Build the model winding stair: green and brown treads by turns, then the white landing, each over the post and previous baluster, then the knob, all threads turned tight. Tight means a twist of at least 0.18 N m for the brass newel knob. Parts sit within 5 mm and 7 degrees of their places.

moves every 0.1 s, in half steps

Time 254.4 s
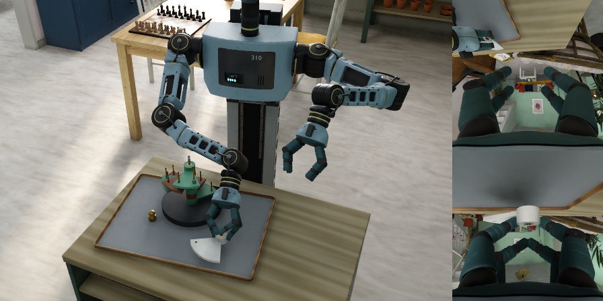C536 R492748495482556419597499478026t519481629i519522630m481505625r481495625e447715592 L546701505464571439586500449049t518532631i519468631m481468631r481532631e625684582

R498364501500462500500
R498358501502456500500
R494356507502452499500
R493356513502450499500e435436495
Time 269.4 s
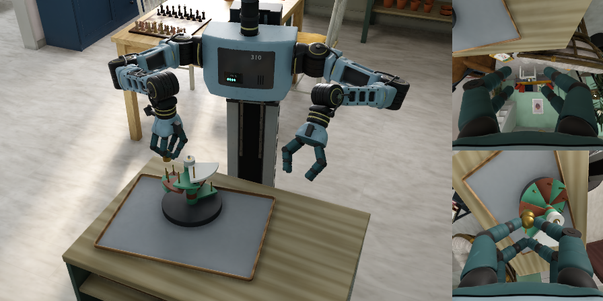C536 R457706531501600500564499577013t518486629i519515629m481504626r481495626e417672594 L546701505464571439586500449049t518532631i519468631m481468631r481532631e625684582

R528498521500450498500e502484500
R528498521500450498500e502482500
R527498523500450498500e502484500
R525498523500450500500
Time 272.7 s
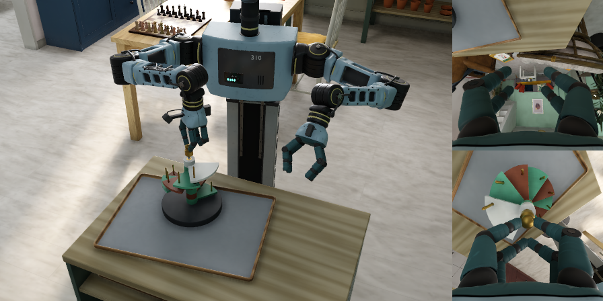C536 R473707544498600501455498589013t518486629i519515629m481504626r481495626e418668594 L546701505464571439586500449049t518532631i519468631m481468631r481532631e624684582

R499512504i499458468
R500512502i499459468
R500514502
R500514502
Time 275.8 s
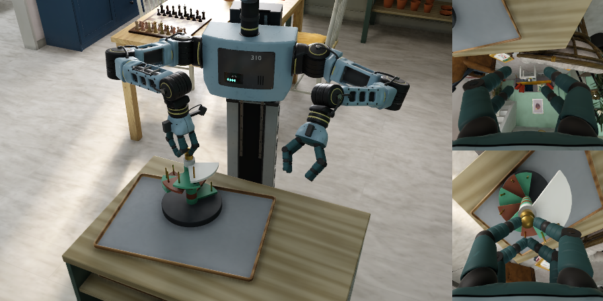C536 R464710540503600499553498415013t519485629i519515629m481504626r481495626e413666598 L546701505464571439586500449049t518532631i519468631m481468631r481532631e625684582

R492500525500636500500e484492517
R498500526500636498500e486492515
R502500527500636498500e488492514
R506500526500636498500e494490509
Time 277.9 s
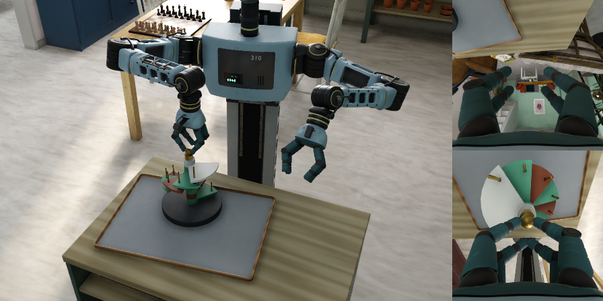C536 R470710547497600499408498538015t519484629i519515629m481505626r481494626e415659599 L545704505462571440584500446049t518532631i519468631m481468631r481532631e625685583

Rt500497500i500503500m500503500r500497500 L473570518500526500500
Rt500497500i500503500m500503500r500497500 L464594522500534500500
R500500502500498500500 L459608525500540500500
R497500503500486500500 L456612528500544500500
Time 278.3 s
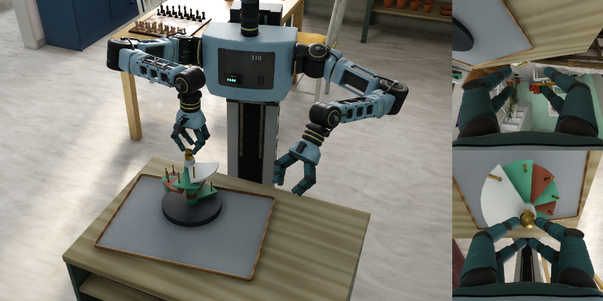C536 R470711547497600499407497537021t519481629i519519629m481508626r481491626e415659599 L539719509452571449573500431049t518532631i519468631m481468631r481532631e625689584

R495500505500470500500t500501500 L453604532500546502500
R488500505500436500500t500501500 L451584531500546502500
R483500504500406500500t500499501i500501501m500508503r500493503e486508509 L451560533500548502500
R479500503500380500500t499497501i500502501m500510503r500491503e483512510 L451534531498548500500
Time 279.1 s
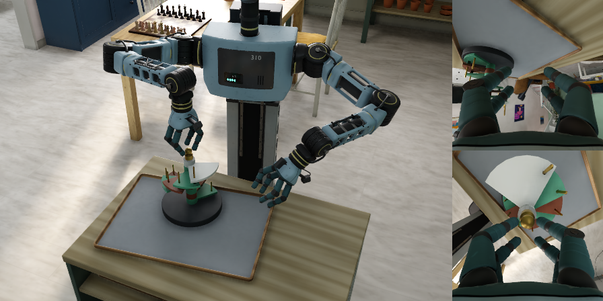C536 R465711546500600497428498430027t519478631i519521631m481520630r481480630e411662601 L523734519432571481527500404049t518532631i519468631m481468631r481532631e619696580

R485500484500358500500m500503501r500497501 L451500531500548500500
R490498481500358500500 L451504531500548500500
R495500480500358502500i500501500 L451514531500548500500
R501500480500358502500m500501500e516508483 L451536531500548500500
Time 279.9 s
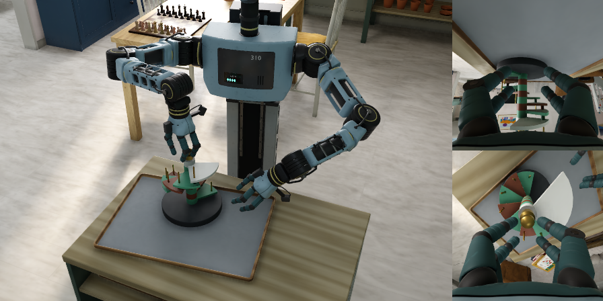C536 R465711539502600500572499431029t519478631i519523631m481522631r481478631e414666597 L508748529432571518475500403049t518532631i519468631m481468631r481532631e603704571

R519498490500358502500e523506481 L480552516500520500500
R522500495500358502500e520504484 L485528511
R525498500500358500500e520502484 L485514511
R524498504498358500500e515504487 L477506511
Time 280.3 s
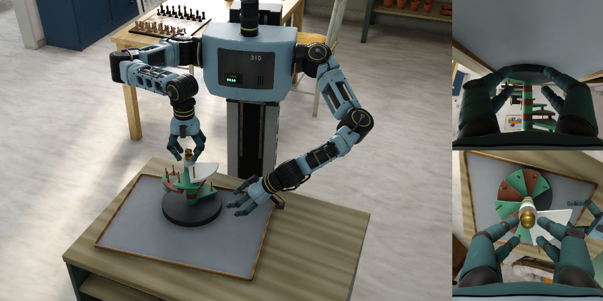C536 R468711538501600501600499505029t519478631i519523631m481522631r481478631e417667594 L505753530433571523469500405049t518532631i519468631m481468631r481532631e598707570

R523498508498358500500e513508489 L466502514
R519500513498358501500e508506494 L453502517
R517500516498358501500e505506495 L446502520
R514500520498358501500e500506498 L441502523
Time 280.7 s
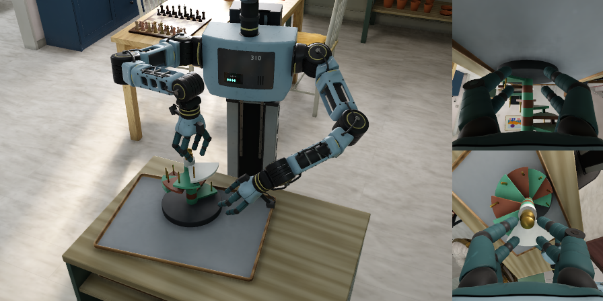C536 R471711539500600500573500568029t519478631i519523631m481522631r481478631e419668593 L498754532433571523469500405049t518532631i519468631m481468631r481532631e594708569

R511498521500358500500e498510500 L441500523
R507498522500358500500e496510501 L443500521
R503500523500360500500e490508506 L450502519
R498500524500364500500e490506506 L461500515
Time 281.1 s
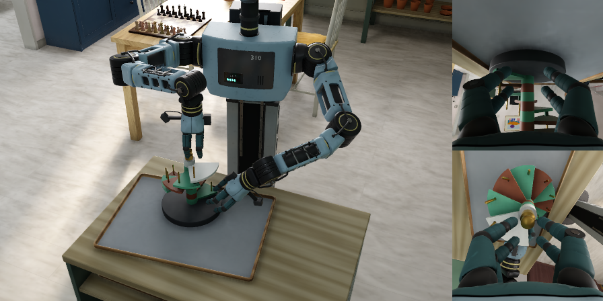C536 R473711543500600500492500600029t519478631i519523631m481522631r481478631e418669594 L488754536433571523469501405049t518532631i519468631m481468631r481532631e588709568

R496500524500372500500e488510507 L475500510
R495498519500396500500e490508506
R495498513500424500500e493508504
R496498507500456500500e498502501
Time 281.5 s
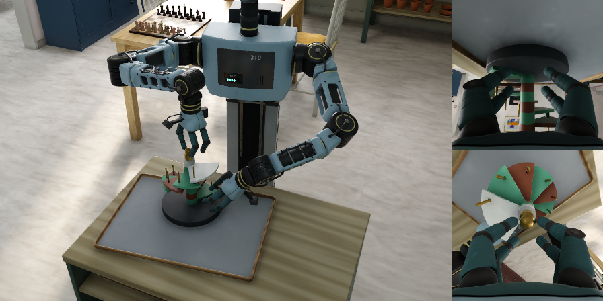C536 R472711545500600500439500579029t519478631i519523631m481522631r481478631e416670595 L486754536433571522469500405049t518532631i519468631m481468631r481532631e586709567

hold
L500498502
hold
hold
hold
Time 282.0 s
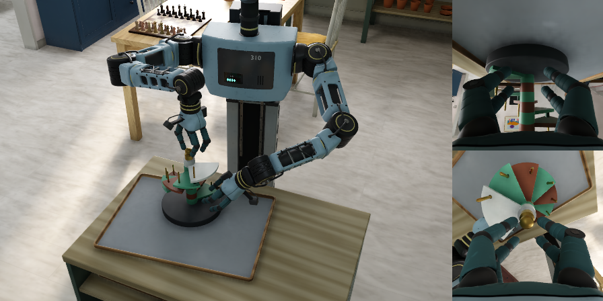C536 R471711545500600500435500576029t519478631i519523631m481522631r481478631e415670595 L486754536433571522469500405049t518532631i519468631m481468631r481532631e586709567

hold
L501500502
R503498503 L503500503
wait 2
R502500500
hold
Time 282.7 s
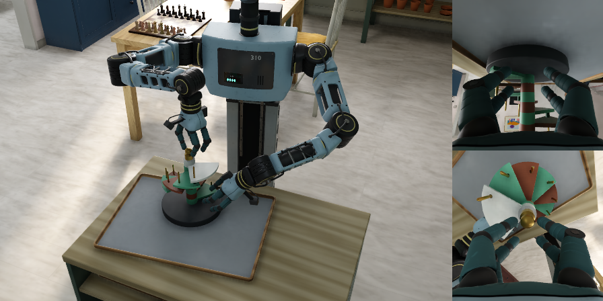C536 R472710545500600500435500576029t519478631i519523631m481522631r481478631e415670595 L486754537433571522469500405049t518532631i519468631m481468631r481532631e586709567

hold
hold
Rt500505500i500495500m500495500r500505500
R501498504
R501496504500502500500t500505500i500495500m500495500
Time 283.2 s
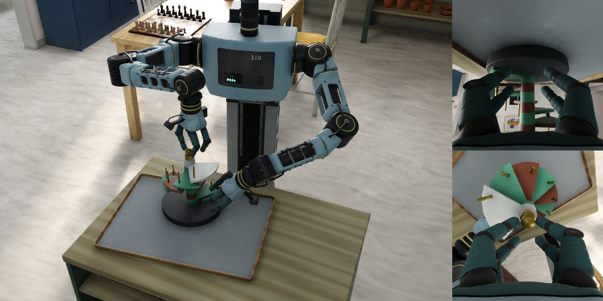C536 R472711545500600500435500576023t519481631i519520631m481519631r481481631e416670595 L486754537433571522469500405049t518532631i519468631m481468631r481532631e586709567

Rt500505500i500495500m500495500r500505500
Rt500505500i500495500m500495500r500504500
Rt500500499i500498500m500495500r500504500
Rt500499499i500500499m500495500r500504500
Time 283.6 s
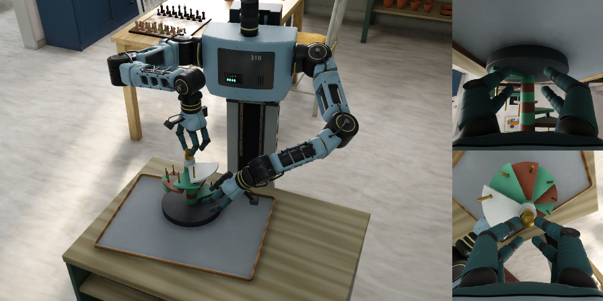C536 R472710545500600500436500577018t519483632i519517632m481514631r481485631e416670595 L486754536433571522469500405049t518532631i519468631m481468631r481532631e586709567

R500500502498502500500i500500499m500495500r500504500 L501498502
R502500500498512500500m500495500r500504500
R502498499500530500500m500495500r500504500
R506498493500564500500m500495500r500504500
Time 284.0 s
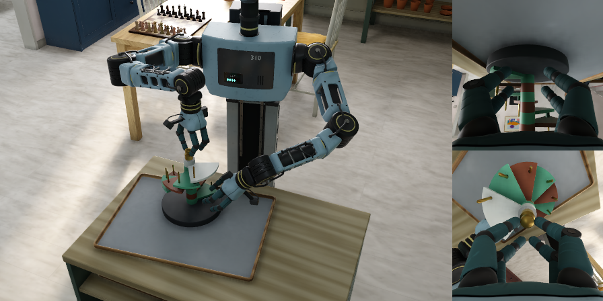C536 R472710545500600500441500580020t519482631i519518631m481509631r481490631e416670595 L486754537433571522469500405049t518532631i519468631m481468631r481532631e586709567

R507498487500594500500m500495500r500504500
R506500483500620500500m500497500r500505500e514490491
R502500482500632500500t500506498i500491497m500491496r500508496e514488491
R498500481500638500500t500518492i500473487m500474483r500526484e512492493
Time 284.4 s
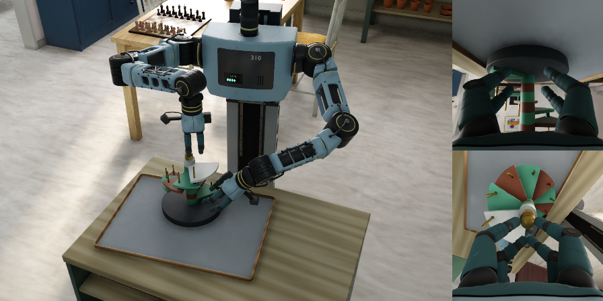C536 R473710542500600500496500600018t519483631i519517631m481506631r481493631e417669594 L486754537433571522469500405049t518532631i519468631m481468631r481532631e586709567

R494500482500640500500t500528485i500459473m500461467r500538468e510494494
R490498483498642500500t500530482i500457467m500459461r500540463e507494496
R487498485498642500500m500460462e502492500
R484498488498642500500e500494502
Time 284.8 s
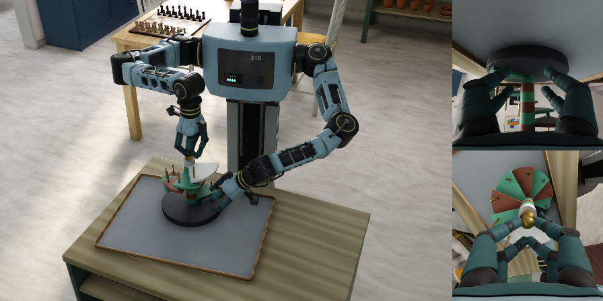C536 R471711539500600500569500572013t519485629i519515630m481504630r481495630e418668594 L486754536433571522469500405049t518532631i519468631m481468631r481532631e586709567

R482498491500642500500i500458468e500492502
R479498495500642500500
R477498501500642500500
R478498505500642500500
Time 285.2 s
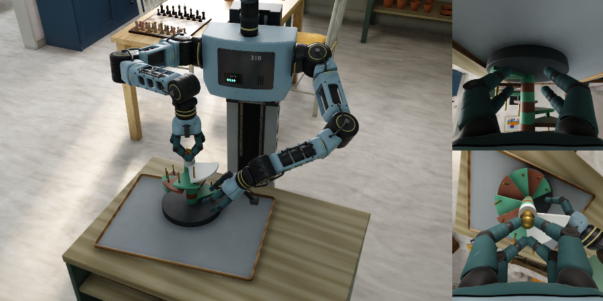C536 R468711538500600500600500500013t519485629i519515630m481504630r481495630e417667594 L486754537433571522469500405049t518532631i519468631m481468631r481532631e586709567

R479498509500642500500e487494511
R480498514500642500500e487492511
R484498517500642500500e487490513
R487498519500642500500e487492513
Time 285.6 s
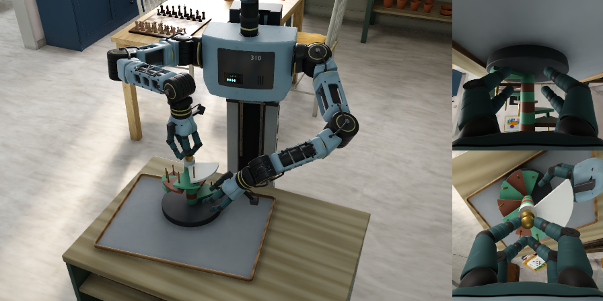C536 R465711539500600499569500428013t519485629i519515630m481504630r481495630e415666597 L486754536433571522469500405049t518532631i519468631m481468631r481532631e586709567

R490498522500640500500e487492513
R494498523500640500500e489492512
R498498524500642498500e489492512
R502498525500642498500e491492510
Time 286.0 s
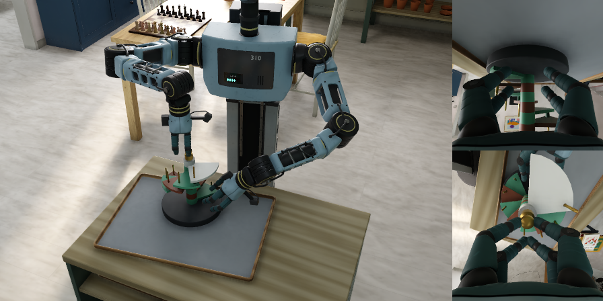C536 R464711542500600499497499400013t519485629i519515630m481504630r481495630e412664599 L486754537433571522469500405049t518532631i519468631m481468631r481532631e586709567

R506498524500642498500e497490505
R511498521502642499500e499490504
R516498520502642499500e501488502
R519498517500642498500e507488498
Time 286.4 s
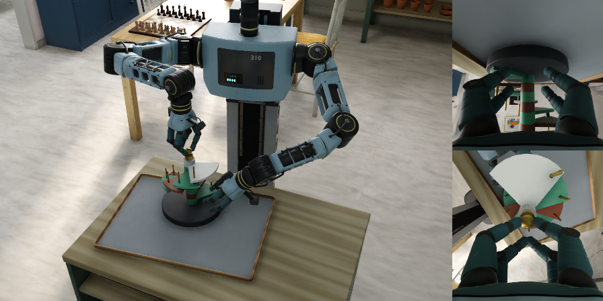C536 R465711546500600500426500433013t519485629i519515630m481504630r481495630e412663600 L486754536433571522469500405049t518532631i519468631m481468631r481532631e586709567

R521498513500640500500e509486496
R522498510500638500500e512486495
R521498505500630500500
R518498502500606498500
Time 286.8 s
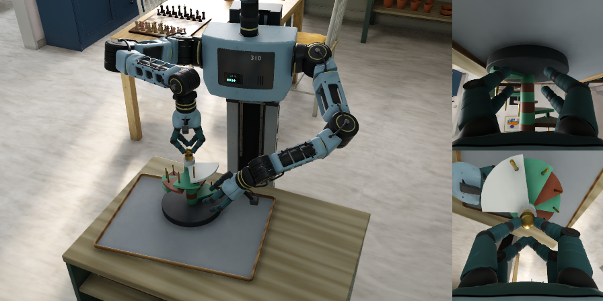C536 R468711547500600500400500505013t519485629i519515630m481504630r481495630e413660600 L486754536433571522469500405049t518532631i519468631m481468631r481532631e586709567

R512498501500576498500
R508498502500544498500
hold
hold
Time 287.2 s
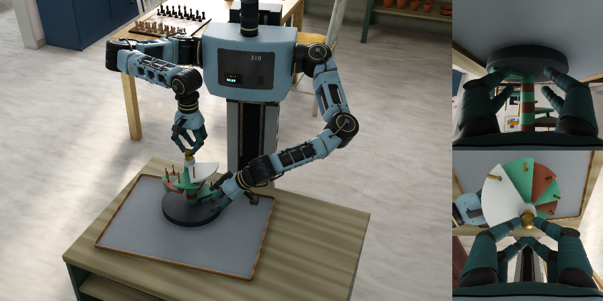C536 R470711547500600500407500537013t519485629i519515630m481504630r481495630e414660599 L486754536433571522469500405049t518532631i519468631m481468631r481532631e586709567

hold
hold
R501498504498498500500t500522489i500465478m500467474r500532475
Rt500508497i500487495m500487493r500512494 L500500502
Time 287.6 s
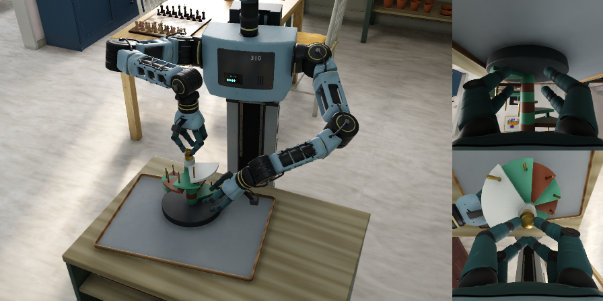C536 R470711547500600500408500538014t519485629i519515630m481504630r481495630e414660599 L486754536433571522469500405049t518532631i519468631m481468631r481532631e586709567

R501498504500496500500t500499500i500501500m500501500r500499500 L500502502
Rt500497500i500503500m500503500r500497500 L500504502
R501498504500498500500t500496500i500505500m500505500r500496500 L501506502
R501498502500496500500t500492500i500508500m500515500r500487500 L501508502
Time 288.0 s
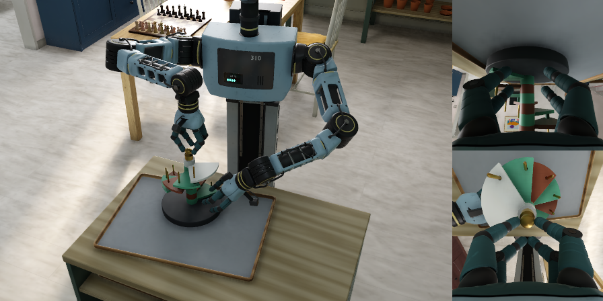C536 R470711547500600500407500537022t519481630i519519630m481508631r481491630e414660599 L486755536433571522469500405049t518532631i519468631m481468631r481532631e586710567

R500498502498486500500t500492501m500515500r500487500 L501510502498500501500
R495498503500470500500t500497501i500502500 L500510502
R489500503500438500500t500502501m500506500r500494500 L500510502
R485500504500406500500i500499501r500497501e490508506 L500510502
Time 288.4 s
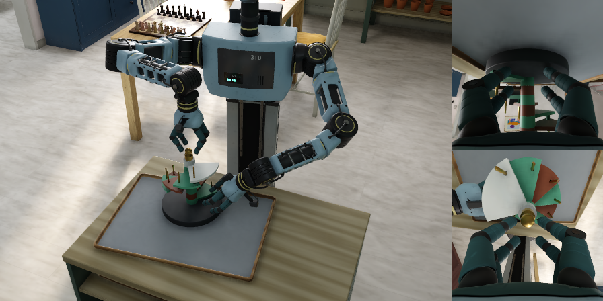C536 R469710547500600500401500516030t519477631i519523630m481522631r481479630e413660599 L486756537433570522469500405049t518532631i519467631m481468631r481532631e586710568

R482500500500380500500e491512504 L500512502
R478500497500368500500e493510502
R480500491500362502500e493512502 Li500501501
R480500489500360502500t500499500e496514499
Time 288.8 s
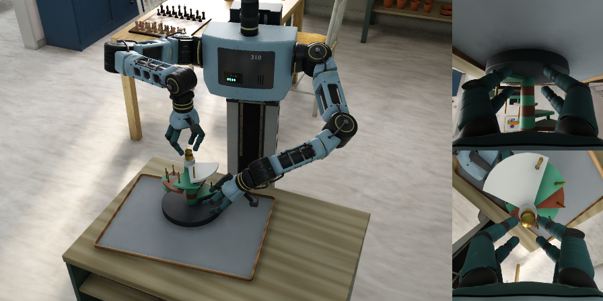C536 R466711547500600500416500446029t519478631i519523631m481522631r481477631e412662600 L486756537433571522469500405048t518532631i519468630m481468631r481532631e585710568

R483500484500358500500e499514498
R488498483500358500500e501512496 Lt501500500
R493498480500358500500e506508493 Li500501501
R497500479500358500500 Li500501502
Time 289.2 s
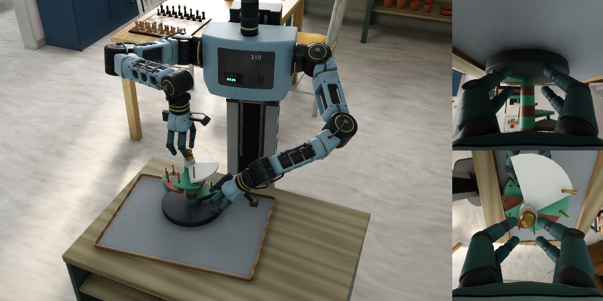C536 R464710544500600500471500404029t519477631i519523631m481522631r481478631e412664600 L486756537433571522469500405048t518532631i519467630m481468631r481532631e585710568

R501500478500358500500
R505500479500358500500 Lt501499501
R509500480498360500500
R512500482498360500500e516506485
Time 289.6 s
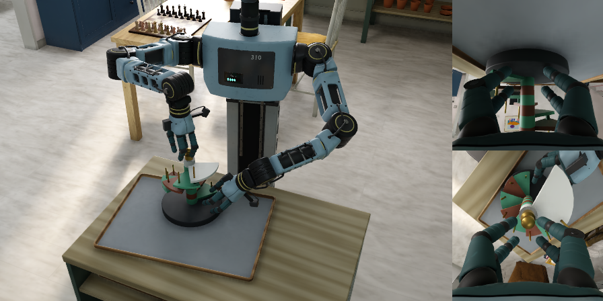C536 R465710540500600500557500418029t519477631i519523631m481522631r481478631e414666597 L486756536433571522469500405048t519532631i519467632m481468631r481532631e585710568

R516498485498360500500e518500486 Li500502501
R517498488500358502500
R520500493500358502500
R521500497500358502500
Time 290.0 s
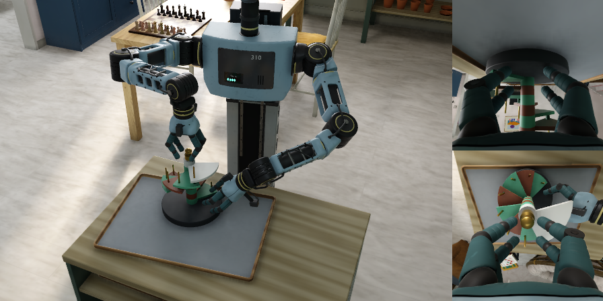C536 R468710538500600500599500484029t519477631i519523631m481522631r481478631e417667595 L486756536433571522469500405048t519532632i519467632m481468631r481532631e585710568

R522500501500358500500e510506492 Lt500500499
R521500505500358500500e510502492 Li500502500
R518500511500360500500e505504495
R517500514500360500500e503506497
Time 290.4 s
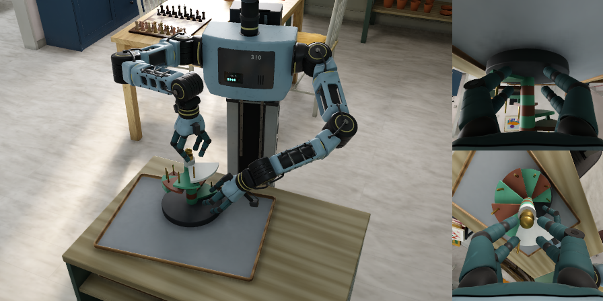C536 R471710539500600500580500560029t519477631i519523631m481522631r481478631e419667593 L486756536433571522469500405048t519532631i519468631m481468631r481532631e585710568

R514500518500360500500e500508498
R512498519500358500500e498504501
R507498522500358500500
R503498523500358500500
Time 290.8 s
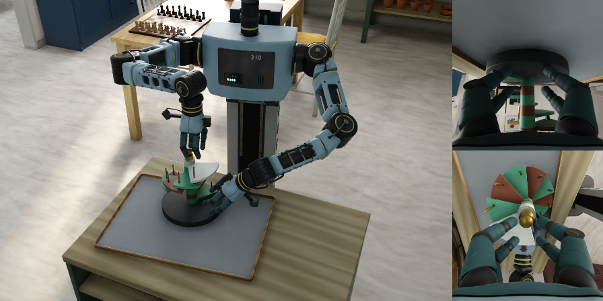C536 R473710542500600500522500597029t519477631i519523631m481522631r481478631e418668594 L486756536433571522469500405048t519532631i519468631m481468631r481532631e585710568

R499500522500364500500
R495500519500372500500e488508507
R494500517500396500500e490506506 Lt500500501i500502501
R493500511500424500500e490500508
